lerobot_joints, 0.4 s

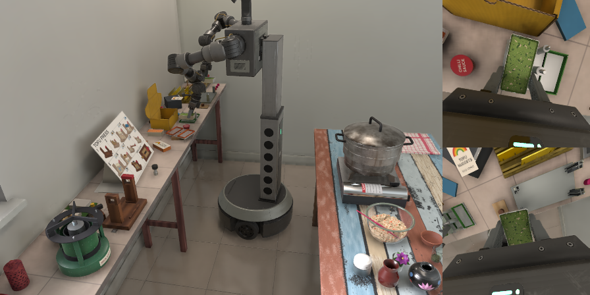R joints 100 41 -124 121 -60 -17 -14, 464 -290 1003, 17 0 -99, 0 -100 0, 51. L joints 76 -1 -127 98 -63 -40 20, 447 63 852, 37 5 -93, 13 -99 0, 51. Torso joints 876. Base. Camera -538 2156 1794, 30 -83 -46, -95 -32 -4
{"right_j1.pos": 99.8, "right_j2.pos": 41.2, "right_j3.pos": -124.0, "right_j4.pos": 121.2, "right_j5.pos": -60.1, "right_j6.pos": -16.9, "right_j7.pos": -14.4, "right_grip.pos": 46, "left_j1.pos": 76.0, "left_j2.pos": -1.3, "left_j3.pos": -126.7, "left_j4.pos": 98.2, "left_j5.pos": -63.3, "left_j6.pos": -39.7, "left_j7.pos": 19.8, "left_grip.pos": 47, "t1.pos": 876.0, "forward.pos": 0.0, "left.pos": 0.0, "turn_left.pos": 0.0}

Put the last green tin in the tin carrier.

{"right_j1.pos": 99.8, "right_j2.pos": 41.1, "right_j3.pos": -124.0, "right_j4.pos": 121.2, "right_j5.pos": -60.2, "right_j6.pos": -16.8, "right_j7.pos": -14.3, "right_grip.pos": 42, "left_j1.pos": 73.0, "left_j2.pos": -0.6, "left_j3.pos": -126.2, "left_j4.pos": 95.1, "left_j5.pos": -61.5, "left_j6.pos": -41.6, "left_j7.pos": 15.8, "left_grip.pos": 43, "t1.pos": 876.6, "forward.pos": 0.2, "left.pos": 0.0, "turn_left.pos": 0.0}
